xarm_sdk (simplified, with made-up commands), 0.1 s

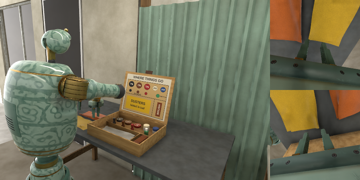R 412 75 79, -5 -1 -100, 100 5 -5, 33. L 396 305 77, -5 0 -100, -100 -6 5, 32. Base. Camera -371 -969 599, 74 63 -23, 65 -76 4
right.set_servo_cartesian([412.4, 75.0, 79.3, -177.0, 0.4, 93.1])
right.set_gripper_position(254)
left.set_servo_cartesian([395.9, 304.6, 76.6, 177.2, 0.1, -86.6])
left.set_gripper_position(245)
base.move(0.0, 0.0, 0.0)

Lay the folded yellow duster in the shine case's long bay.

right.set_servo_cartesian([413.8, 76.2, 52.8, -177.4, 0.1, 93.1])
left.set_servo_cartesian([396.1, 307.8, 52.1, 177.4, 0.2, -86.6])
